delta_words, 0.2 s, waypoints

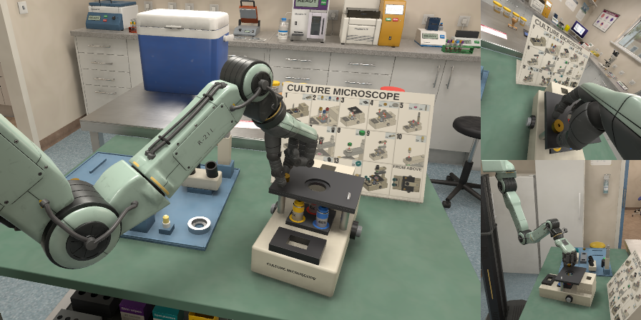R 106 392 713, 2 100 1, 81 -2 59, 8, tips 5 36 149, 36 74 150, 8 53 84, -13 49 75. Camera 561, 1 45 89, 100 -3 0

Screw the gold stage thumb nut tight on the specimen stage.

R close 8t500508499i500492499m500500500r500500500
